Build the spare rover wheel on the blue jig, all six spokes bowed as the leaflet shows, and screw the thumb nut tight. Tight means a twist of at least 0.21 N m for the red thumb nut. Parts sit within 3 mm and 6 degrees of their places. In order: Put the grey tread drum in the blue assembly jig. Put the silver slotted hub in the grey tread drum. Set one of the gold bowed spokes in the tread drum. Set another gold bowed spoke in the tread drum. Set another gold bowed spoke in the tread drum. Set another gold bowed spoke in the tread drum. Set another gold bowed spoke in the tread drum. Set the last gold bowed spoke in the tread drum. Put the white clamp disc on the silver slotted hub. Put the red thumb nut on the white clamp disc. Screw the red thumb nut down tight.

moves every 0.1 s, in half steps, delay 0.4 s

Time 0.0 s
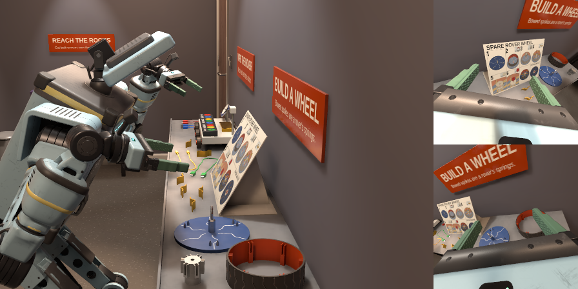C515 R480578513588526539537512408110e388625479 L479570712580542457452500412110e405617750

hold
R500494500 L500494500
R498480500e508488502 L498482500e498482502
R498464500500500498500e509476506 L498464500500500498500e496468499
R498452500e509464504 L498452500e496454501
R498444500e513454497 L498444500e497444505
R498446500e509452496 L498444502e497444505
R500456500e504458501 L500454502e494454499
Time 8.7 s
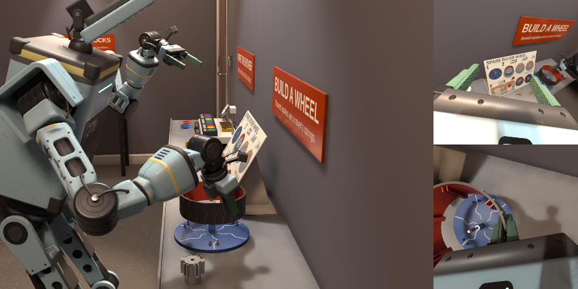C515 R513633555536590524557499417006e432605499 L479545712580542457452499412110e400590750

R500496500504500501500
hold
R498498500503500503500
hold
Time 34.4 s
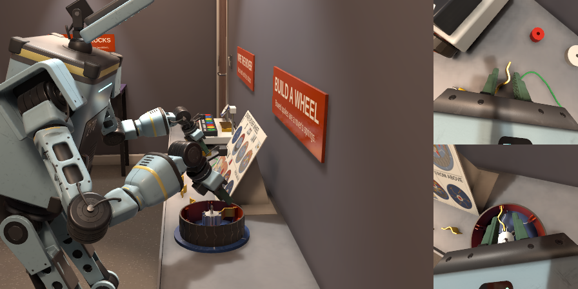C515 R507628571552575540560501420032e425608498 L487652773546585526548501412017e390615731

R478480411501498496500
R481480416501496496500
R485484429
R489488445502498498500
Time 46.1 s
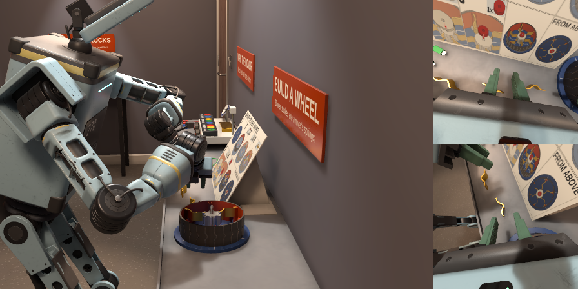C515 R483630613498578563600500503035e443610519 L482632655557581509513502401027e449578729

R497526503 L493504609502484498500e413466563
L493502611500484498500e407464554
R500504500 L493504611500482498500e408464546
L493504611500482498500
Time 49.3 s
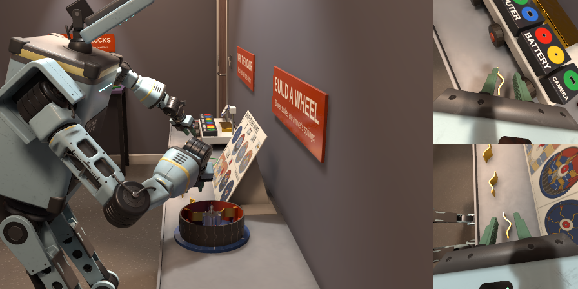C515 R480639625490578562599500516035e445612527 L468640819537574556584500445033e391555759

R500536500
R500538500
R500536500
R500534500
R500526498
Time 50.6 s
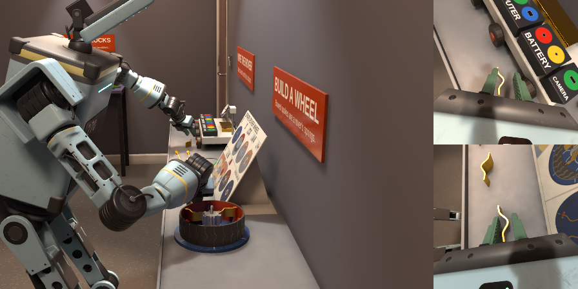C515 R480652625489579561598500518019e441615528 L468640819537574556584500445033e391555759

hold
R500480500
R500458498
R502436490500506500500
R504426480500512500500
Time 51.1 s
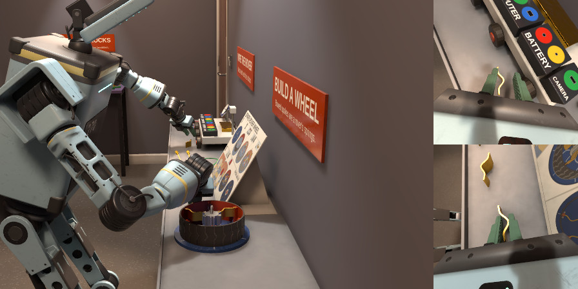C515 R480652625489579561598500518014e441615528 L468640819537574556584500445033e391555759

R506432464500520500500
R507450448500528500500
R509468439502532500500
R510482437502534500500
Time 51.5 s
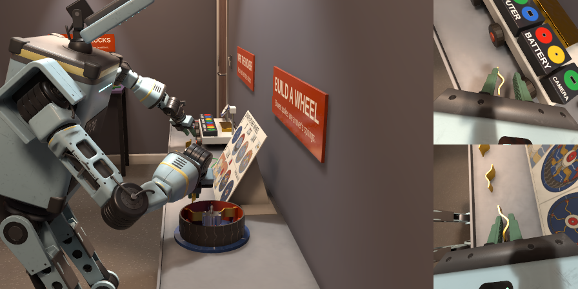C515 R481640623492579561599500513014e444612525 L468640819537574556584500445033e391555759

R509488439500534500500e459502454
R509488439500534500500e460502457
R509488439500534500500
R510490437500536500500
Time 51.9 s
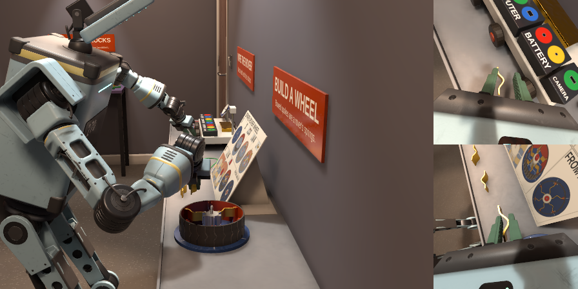C515 R483631609509578562599500486014e439610514 L468640818537574556584500445033e391555759

R510488437500536500500
R508490436500534500500
R510488437500534500500
R510486437500534500500
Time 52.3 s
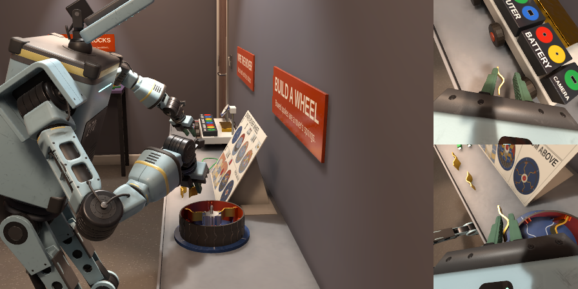C515 R485629595524578558592500461014e430610504 L468640819537574556584500445033e391555759

R508488434500534500500
R508490434500534498500
R508492436500534498500
R506496442500530500500
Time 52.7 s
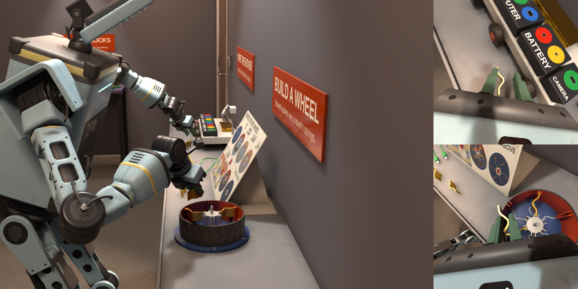C515 R487626583537578551581501441014e423608496 L468640819537574556584500445033e391555759

R505514456500522500500
R504534472500514500500
R503536486500508500500
R501524496
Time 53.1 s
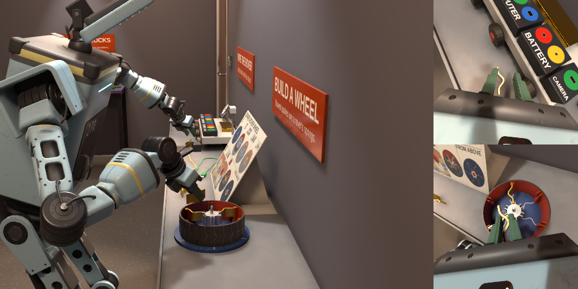C515 R489625569548577541564501423014e415605489 L468640819537574556584500445033e391555759

R500512500
hold
hold
hold
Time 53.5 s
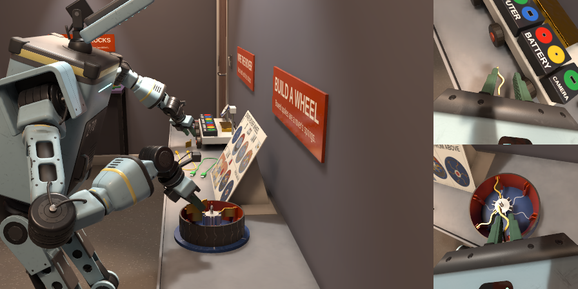C515 R490631565551577538558501419014e411606488 L468640819537574556584500445033e391555759

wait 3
R498502500498502500500
R498506500496504501500
R497510497495504503500
R497512497
R497512497
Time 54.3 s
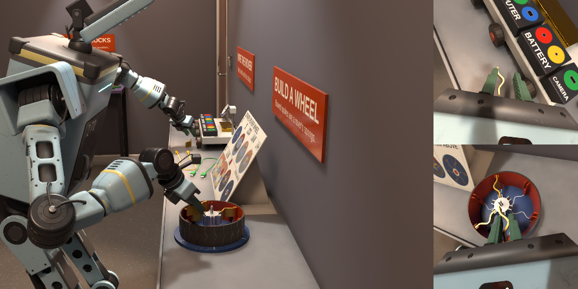C515 R489632565551577537558500418014e411606488 L468640819537574556584500445033e391555759

R498512498
R498510498
R498510500
R500512500
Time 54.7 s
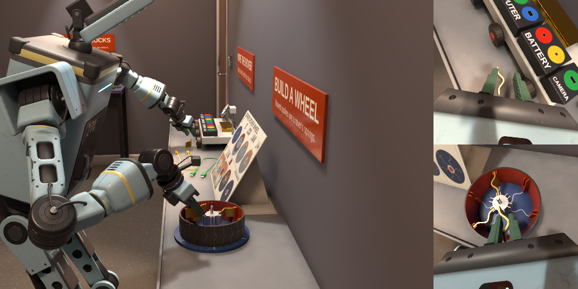C515 R489634565551579535556500417014e410607489 L468640819537574556584500445033e391555759

R502512502
R502510502
R500510500
R500510500
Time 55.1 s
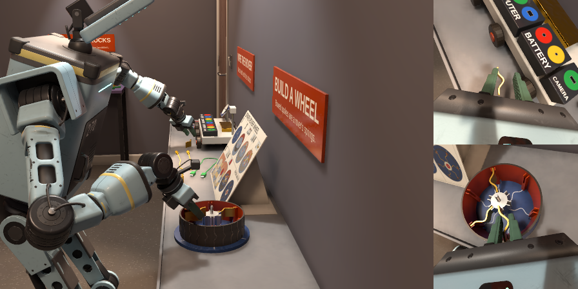C515 R489636564551579535556500417014e409607489 L468640819537574556584500445033e391555759

R500510500
R500510500
R500510500
R500510500
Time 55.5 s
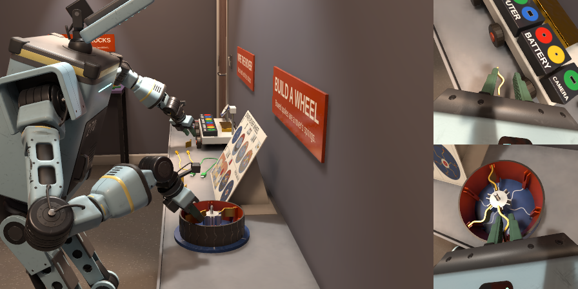C515 R489639565551579535557500418014e409608490 L468640819537574556584500445033e391555759

R500512500
R500512500
R500508500
R502506500
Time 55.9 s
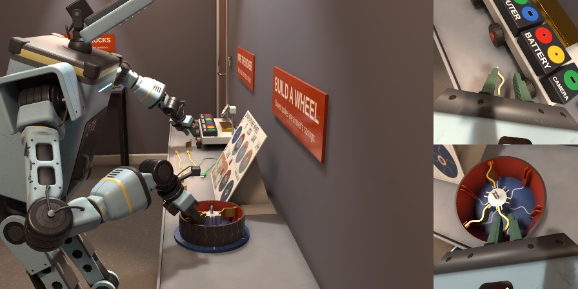C515 R489641565551579535557500418014e408609490 L468640819537574556584500445033e391555759

hold
R500500500
hold
hold
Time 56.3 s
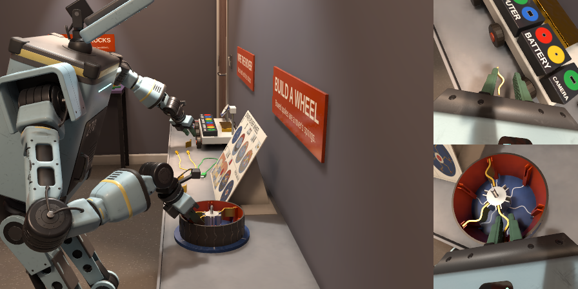C515 R489642565551579535557500418014e408609490 L468640819537574556584500445033e391555759

hold
hold
hold
R500500500500500500511
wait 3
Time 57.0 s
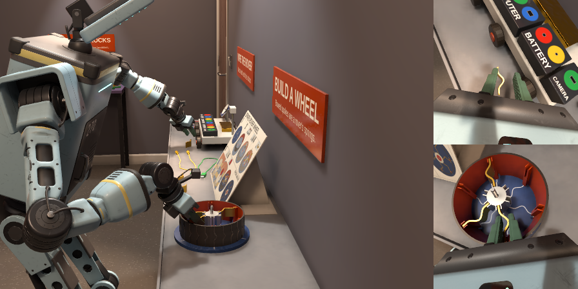C515 R489642565551579535557500418014e408609490 L468640819537574556584500445033e391555759

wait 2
R500480500 L495514505500498500496
R501456496500500500503 L492530510500498500495
R506436483500498498500 L494542507
R511430466502496498504 L498544502
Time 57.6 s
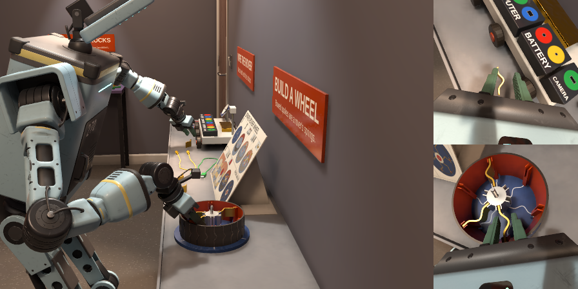C515 R489642565551579535557500418025e408609490 L468640819537574556584500445033e391555759

R517440438505496495500 L500536500
R524456417506494493504 L500524500500500500472
R524466407506492493500 L500512498
R523468411508492493503 L498506500
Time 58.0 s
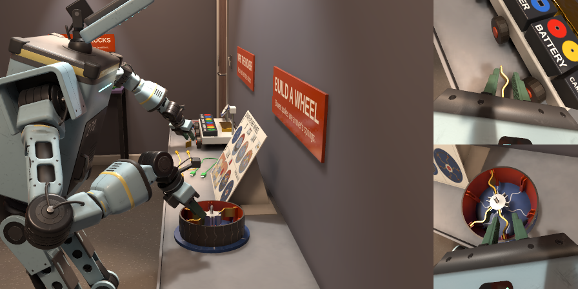C515 R490630561551578536558500418032e410603486 L467648820536574556584500446028e395558759

R522472427506494493500
R518478443504496493500
R513484460503496497500
R507490475502498498500
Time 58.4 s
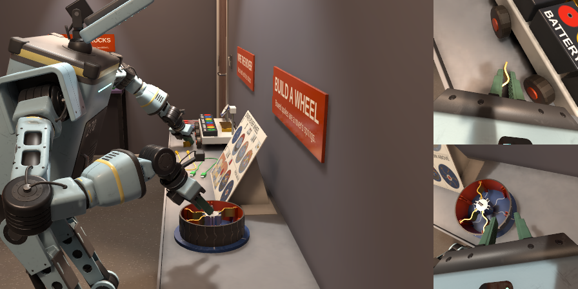C515 R496621539553573543562501421039e403587475 L467651820537574556584499446013e397560758

R504494489
hold
hold
hold
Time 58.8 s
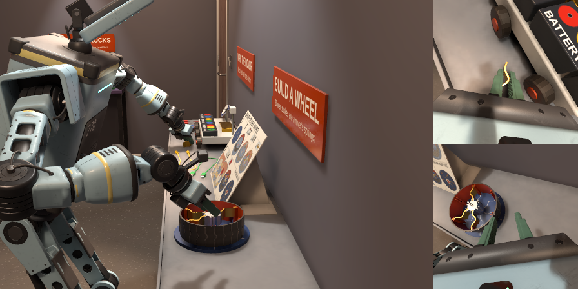C515 R498618531554571545563500423039e400580471 L467651820537574556584499446013e397560759

hold
R499500504
hold
hold
R500500502
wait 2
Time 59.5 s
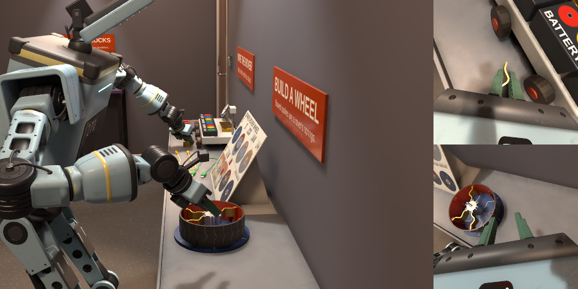C515 R498618532554571545563500423039e400580471 L467651820537574556584499446013e397560759

L500484500
L501458496
L504432482502506500500
L506424460500512500500
L510436433500520500500
L515460409500528500500
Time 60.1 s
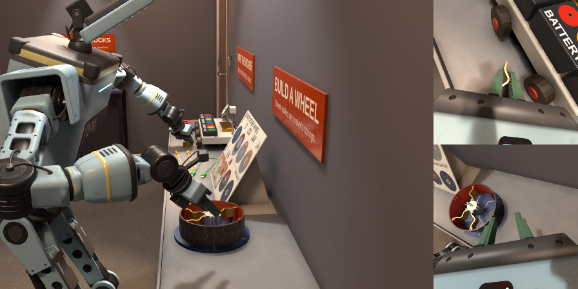C515 R498619532554571545563500423039e400580471 L467649820536574556584500446013e395558759

L518482396500532500500
L518492389500532500500
L516498389498532500500e480496498
L516498389498532502500e484500499
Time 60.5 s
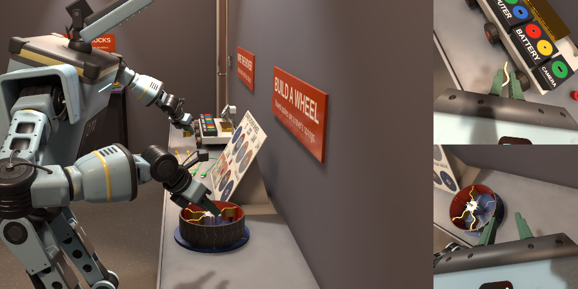C515 R498618532554571545563500423039e400580471 L468635809542574552578500437013e384550759

L518498389500534500500
L516498389500534500500
L514500388498534500500
L516498389498532500500
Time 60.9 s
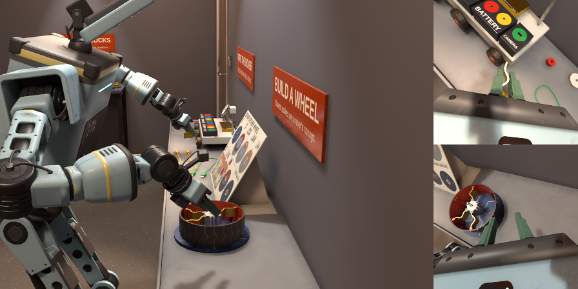C515 R498619532554571545563500423039e400580471 L473633785553575540561500420013e380549758

L516498389500532500500
L516496389500534502500
L514496388498534502500
L514498388498532500500
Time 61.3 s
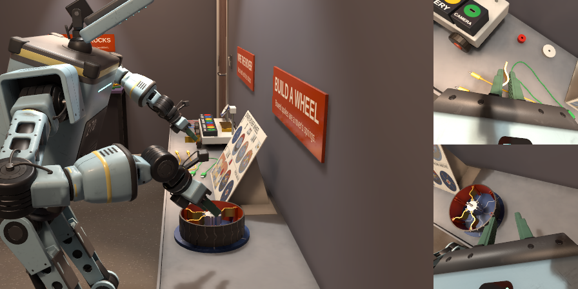C515 R498618532554571545563500423039e400580471 L476633761561575525539500408012e380549758

L513498390500532500500
L513496390500532500500
L512496388498532500500
L512498388498534500500
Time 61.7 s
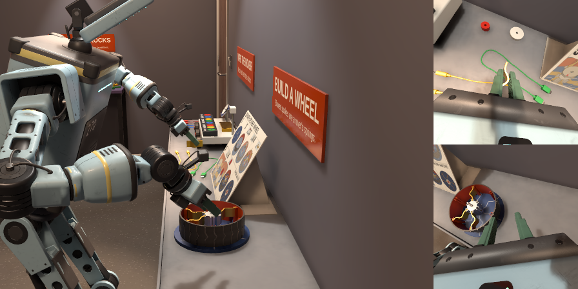C515 R498618532554571545563500423039e400580471 L480632736565575509515499401012e385551759

L512498388500534500500
L511498390500532500500
L511496390500532502500
L509496390500532502500e571530483
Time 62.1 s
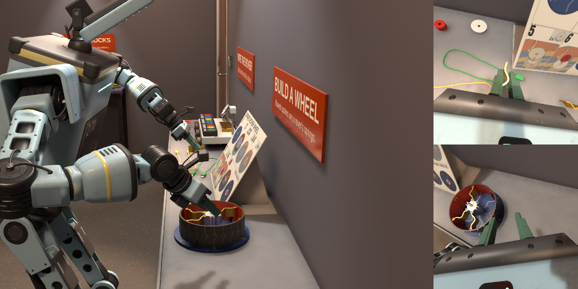C515 R498618532554571545563500423039e400580471 L484631709565575491487499401012e395556759

L511496390498532500500e576526478
L511496392498534500500e576526471
L509498391500534500500e579526464
L509496390500532500500e583524456
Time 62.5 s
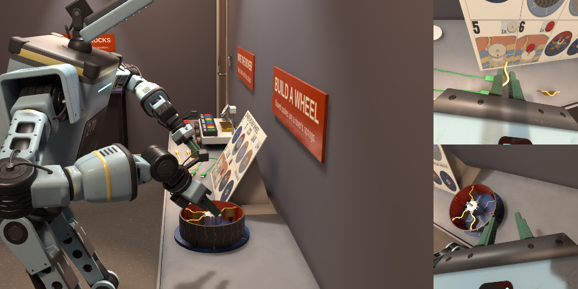C515 R498618532554571545563500423039e400580471 L486631688561576477466499406012e410563756

L509498390500532500500e584522451
L511496392500532500500e581516446
L509496391500532502500e579512439
L507496391500532502500e577506435
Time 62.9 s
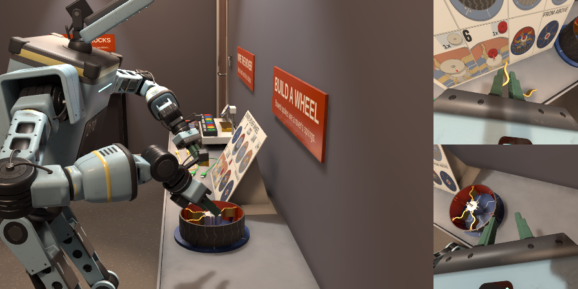C515 R498618532554571545563500423039e400580471 L489630663554576462444498417012e427569749

L507498391498534500500e574504430
L507498393498532500500e569500425
L509494393500532500500
L509496393500532500500
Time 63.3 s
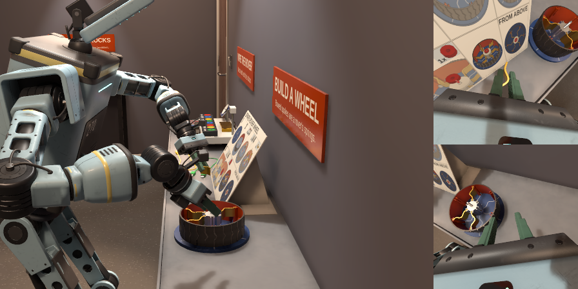C515 R498618532554571545563500423039e400580471 L492630639542576451426498433012e445572735

L507498393500532500500
L507496393500532500500e549486406
L506494395500532502500e543484403
L507498401498530502500e532494407
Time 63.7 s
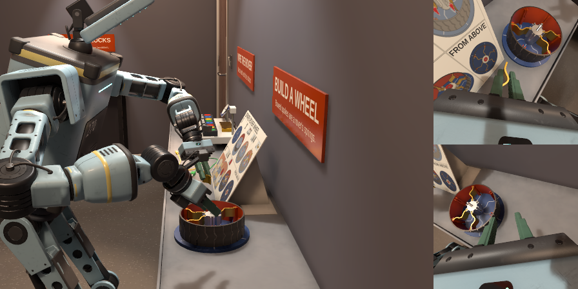C515 R498618532554571545563500423039e400580471 L494629616529576442412498453012e460571718

L505506419498526500500
L504510442498518498500
L502518470500510500500
L500522490
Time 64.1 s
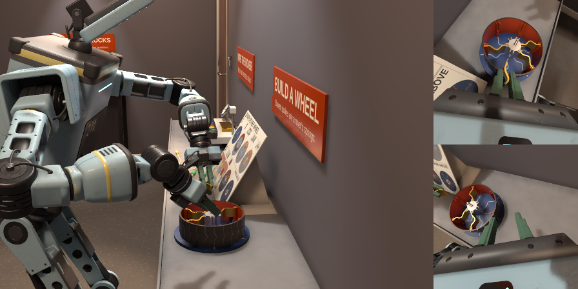C515 R498619532554571545563500423039e400580471 L496628592513576436403497476012e469569697

hold
L500504500
hold
hold
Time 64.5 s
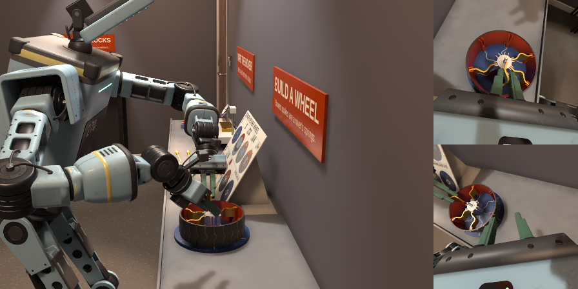C515 R498618532554571545563500423039e400580471 L497632581506576435401497488012e470572688

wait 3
L500500502500498500500
L500502502500494498500
L500502502500492498500
L498500500500492498500
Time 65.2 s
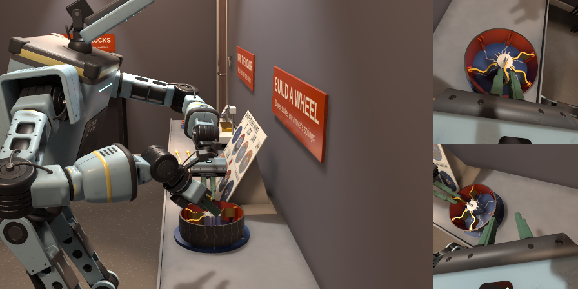C515 R498618532554571545563500423039e400580471 L497633581506576435401497487012e470573688

L500500500500492498500
L500502502500494498500
L500504502500494498500
L499508504
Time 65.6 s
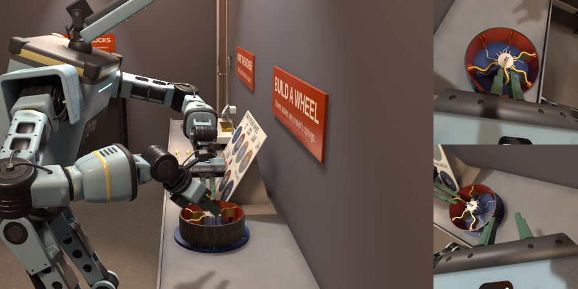C515 R498618532554571545563500423039e400580471 L497633582511576436402498482012e470572689

L499510504
L499512504
L500512502
L500510500
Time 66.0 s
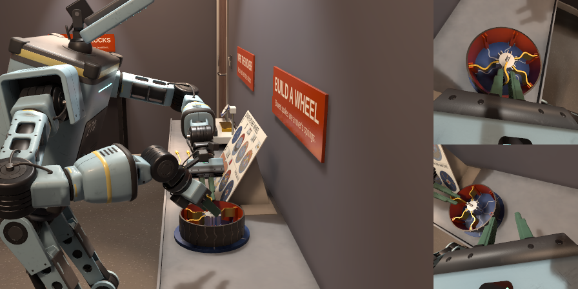C515 R498618532554571545563500423039e400580471 L496634582514576436402499478012e470572689

L500510500
L500512500
L500510498
L500510498
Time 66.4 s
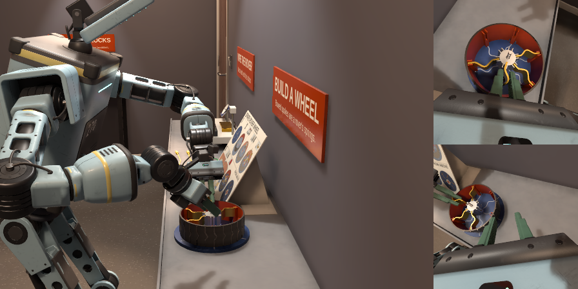C515 R498618532554571545563500423039e400580471 L496636583513576436402499479012e470574689

L500510500
L500510500
L502510500
L500512500
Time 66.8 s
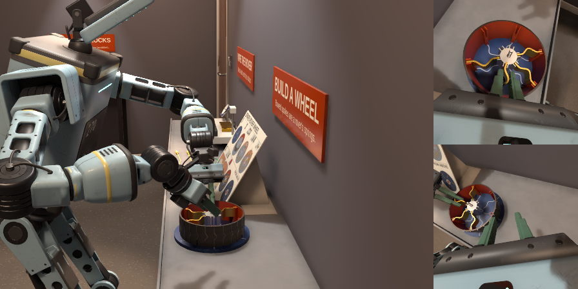C515 R498618532554571545563500423039e400580471 L496639582514576436402499479012e470575689

L500512500
L500510500
L502508500
L502508500
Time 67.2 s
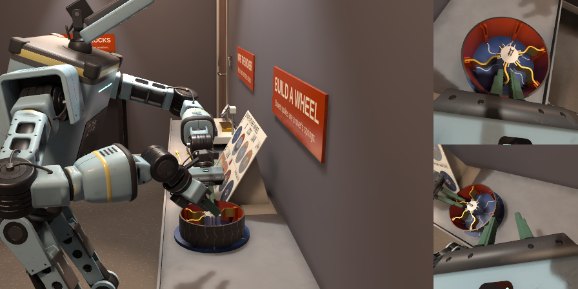C515 R498618532554571545563500423039e400580471 L496641583513576436402499479012e469577689

hold
L500500500
hold
hold
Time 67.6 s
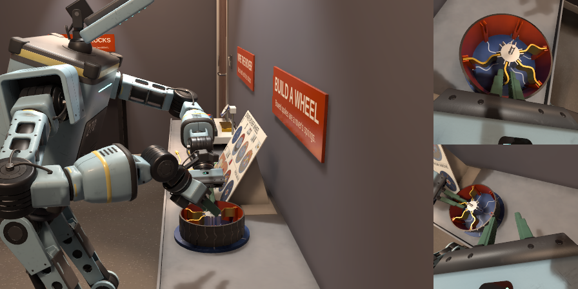C515 R498618532554571545563500423039e400580471 L496642582514576436402500479012e469577688

hold
hold
hold
L502500500500500500513
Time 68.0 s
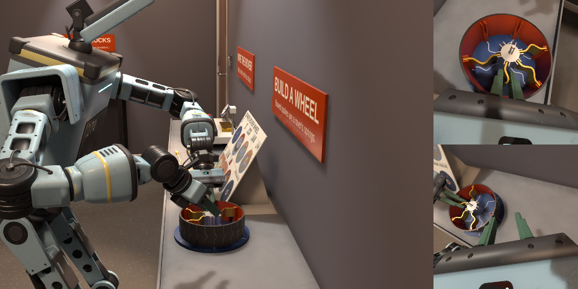C515 R498618532554571545563500423039e400580471 L496642582514576436402499479012e469577688

hold
hold
hold
hold
hold
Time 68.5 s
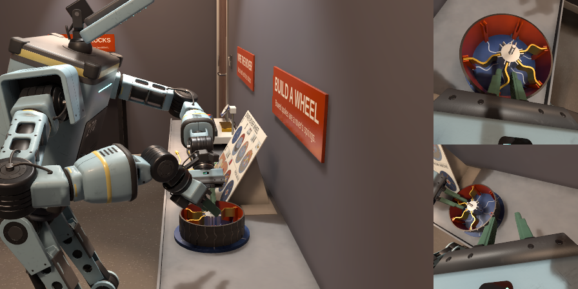C515 R498618532554571545563500423039e400580471 L497642583514576436402499479025e469577688

L498480500
L497458503
L494444519500502500500
L487450542502504500503
L481472570502506498500
L474498591502506500500e478482585
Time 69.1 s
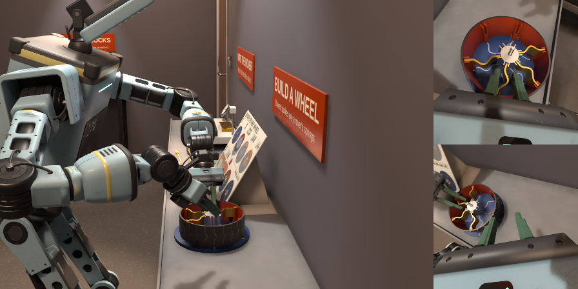C515 R498618532554571545563500423039e400580471 L496636583514576436402499479025e469575689

L470512600502506500500e470486590
L470512602502508500500
L470514602502508500500
L470512600502508500504
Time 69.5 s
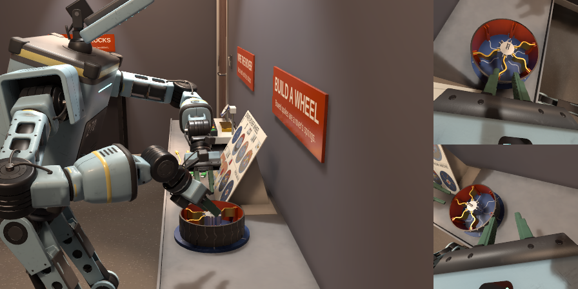C515 R498618532554571545563500423039e400580471 L492631597512577437402500482028e467570704

L468514600504508501500e448488579
L470514600504508501500e443484574
L472512600502508500500e435488572
L472512600502506500503e430490569
